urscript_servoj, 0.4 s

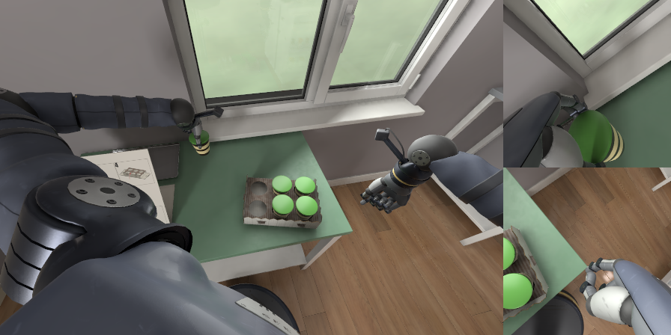R joints 78 27 -86 89 82 -88 92, 500 -61 938, -55 32 -77, 66 -39 -64, 0, tips 33 78 95, 29 109 121, 5 40 64, -10 37 59, -22 38 54. L joints 41 91 -63 114 42 -64 89, 437 524 929, 0 1 -100, -66 -75 -1, 65, tips 15 -9 124, 24 -89 125, 7 -88 125, -10 -42 56, -22 -42 51. Torso joints 733. Head 36 52. Camera 111 44 1438, 50 36 -78, 58 -81 0
servoj([1.3572, 0.4755, -1.5088, 1.5460, 1.4343, -1.5315, 1.5985]) # right
rq_move(255) # right
set_thumb([0.033, 0.078, 0.095]) # right
set_index([0.029, 0.109, 0.121]) # right
set_middle([0.005, 0.040, 0.064]) # right
set_ring([-0.010, 0.037, 0.059]) # right
set_little([-0.022, 0.038, 0.054]) # right
servoj([0.7180, 1.5965, -1.0945, 1.9892, 0.7256, -1.1132, 1.5529]) # left
rq_move(82) # left
set_thumb([0.015, -0.009, 0.124]) # left
set_index([0.024, -0.089, 0.125]) # left
set_middle([0.007, -0.088, 0.125]) # left
set_ring([-0.010, -0.042, 0.056]) # left
set_little([-0.022, -0.042, 0.051]) # left
set_torso([0.733])
set_head([0.6210, 0.9022])

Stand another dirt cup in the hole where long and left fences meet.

servoj([1.3570, 0.4760, -1.5088, 1.5468, 1.4339, -1.5310, 1.5990]) # right
set_index([0.029, 0.109, 0.122]) # right
set_little([-0.022, 0.037, 0.055]) # right
servoj([0.6794, 1.5848, -1.0931, 2.2570, 0.6304, -1.0609, 1.4350]) # left
rq_move(121) # left
set_thumb([0.016, -0.024, 0.123]) # left
set_index([0.023, -0.081, 0.125]) # left
set_middle([0.007, -0.081, 0.124]) # left
set_little([-0.021, -0.041, 0.052]) # left
set_head([0.6192, 0.9021])
